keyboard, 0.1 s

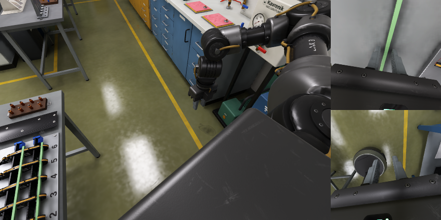R 152 552 455, 0 100 0, 88 0 47, 32. L -771 661 -171, 0 100 0, 93 0 38, 26. Base. Camera 1523, 0 79 61, 100 0 0

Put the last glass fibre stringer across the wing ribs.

L> x26
